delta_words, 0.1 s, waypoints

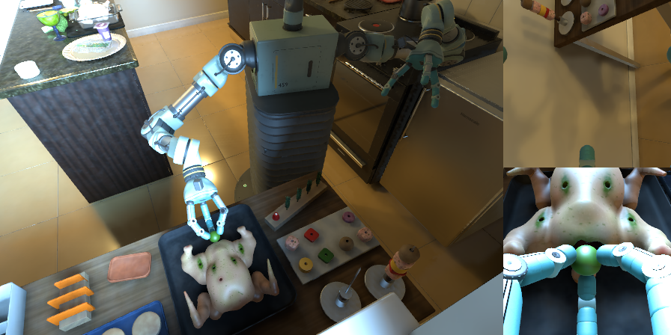R -127 667 383, 32 47 -82, -89 44 -10, 23, tips 0 -20 146, 16 9 146, -17 10 146. L 452 475 715, -34 58 -74, -71 36 61, 142, tips 0 82 147, 71 -41 147, -71 -41 147. Base. Camera 739, -3 74 68, 100 4 0

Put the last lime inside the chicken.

R right 2 down 18 near 8 tipaway 0 close 14t500505498i493496497m507496497 L right 0 B500500500
